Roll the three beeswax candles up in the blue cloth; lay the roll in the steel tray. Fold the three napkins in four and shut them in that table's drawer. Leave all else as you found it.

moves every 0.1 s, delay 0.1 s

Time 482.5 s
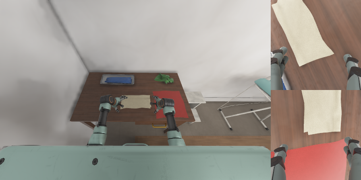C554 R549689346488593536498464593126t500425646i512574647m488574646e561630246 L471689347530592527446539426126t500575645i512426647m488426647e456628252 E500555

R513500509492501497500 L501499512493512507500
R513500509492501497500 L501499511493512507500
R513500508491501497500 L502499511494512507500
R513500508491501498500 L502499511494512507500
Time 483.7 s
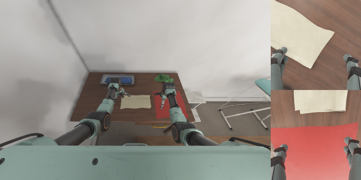C555 R563688356499600502499498600126t500425646i512574647m488574646e567621275 L470688360508599493411504455126t500575645i512426647m488426647e460612287 E500555

L501500502498503502500
hold
R501500499500500500500
hold
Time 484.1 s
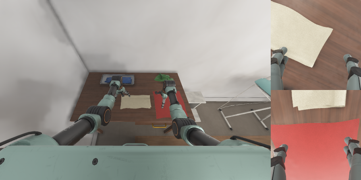C555 R564688356500600501500499600126t500425646i512574647m488574646e567620276 L470688360506599490409501458126t500575645i512426647m488426647e460610289 E500555

R501501499 B500499500
R501502499 B500491500
L502501500 B500476500
B499461501
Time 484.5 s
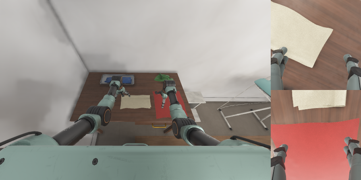C555 R565688356501600501500499600126t500425646i512574647m488574646e571620276 L471688361507599491409502458126t500575645i512426647m488426647e464610289 E500555

B499451501
B499447500
B499450500
B499460501
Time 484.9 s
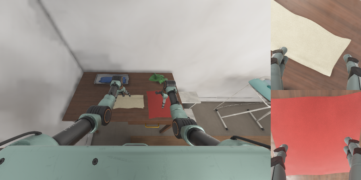C555 R564689356500600501500499600126t500425646i512574647m488574646e568620276 L470688361506599491409501458126t500575645i512426647m488426647e461610290 E500555

B500474501
hold
hold
hold
